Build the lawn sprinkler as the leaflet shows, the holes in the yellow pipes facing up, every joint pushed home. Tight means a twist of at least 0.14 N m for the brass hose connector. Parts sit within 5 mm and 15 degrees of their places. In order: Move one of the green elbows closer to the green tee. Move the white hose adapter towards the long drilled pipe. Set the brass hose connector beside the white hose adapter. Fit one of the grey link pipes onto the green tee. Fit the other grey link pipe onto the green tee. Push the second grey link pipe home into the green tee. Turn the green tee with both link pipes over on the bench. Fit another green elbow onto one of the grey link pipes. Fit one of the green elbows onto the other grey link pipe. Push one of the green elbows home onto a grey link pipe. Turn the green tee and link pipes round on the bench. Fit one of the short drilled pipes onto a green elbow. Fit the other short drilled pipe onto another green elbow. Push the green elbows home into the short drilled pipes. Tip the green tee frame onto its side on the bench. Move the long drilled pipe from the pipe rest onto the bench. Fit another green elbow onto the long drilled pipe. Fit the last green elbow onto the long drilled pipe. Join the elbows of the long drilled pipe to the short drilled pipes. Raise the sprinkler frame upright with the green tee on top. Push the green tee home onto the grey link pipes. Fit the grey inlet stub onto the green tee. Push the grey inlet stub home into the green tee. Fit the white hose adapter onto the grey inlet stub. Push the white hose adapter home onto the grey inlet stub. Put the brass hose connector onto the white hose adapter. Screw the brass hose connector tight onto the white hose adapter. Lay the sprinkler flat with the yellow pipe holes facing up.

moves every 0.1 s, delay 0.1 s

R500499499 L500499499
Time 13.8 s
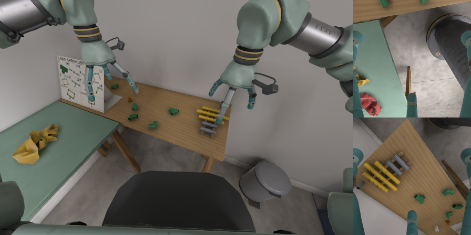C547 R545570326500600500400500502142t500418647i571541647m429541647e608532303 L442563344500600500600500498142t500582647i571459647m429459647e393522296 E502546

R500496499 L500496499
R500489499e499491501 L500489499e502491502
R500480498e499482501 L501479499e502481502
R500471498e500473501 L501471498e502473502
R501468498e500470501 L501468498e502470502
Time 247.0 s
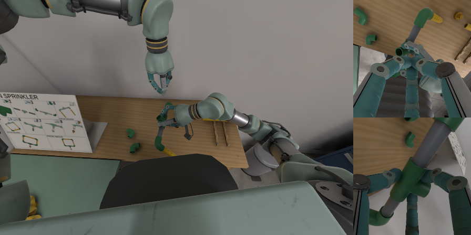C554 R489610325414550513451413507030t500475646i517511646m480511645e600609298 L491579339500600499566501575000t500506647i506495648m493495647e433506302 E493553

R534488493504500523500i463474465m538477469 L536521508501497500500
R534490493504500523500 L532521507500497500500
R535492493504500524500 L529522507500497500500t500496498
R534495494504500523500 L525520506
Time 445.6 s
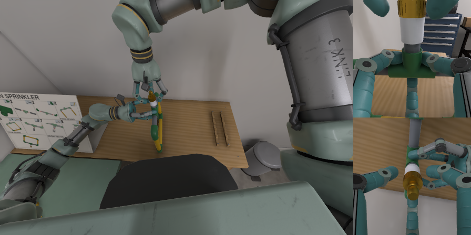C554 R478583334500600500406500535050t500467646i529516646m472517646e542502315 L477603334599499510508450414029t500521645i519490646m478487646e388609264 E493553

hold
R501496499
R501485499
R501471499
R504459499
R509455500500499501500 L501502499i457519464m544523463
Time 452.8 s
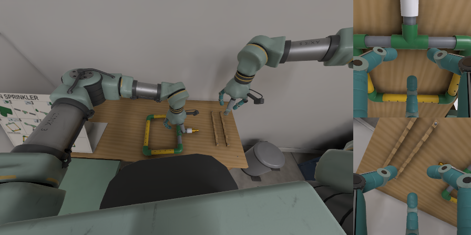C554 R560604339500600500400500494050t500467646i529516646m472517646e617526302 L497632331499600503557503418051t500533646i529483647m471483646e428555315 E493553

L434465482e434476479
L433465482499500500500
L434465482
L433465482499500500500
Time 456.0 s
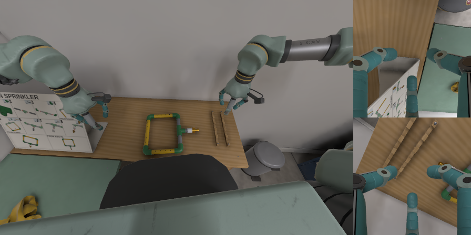C554 R561603339500600500400500494050t500467646i529516646m472517646e618525302 L426596313500600500556500417051t500533646i529483647m471483646e371533268 E493553

done
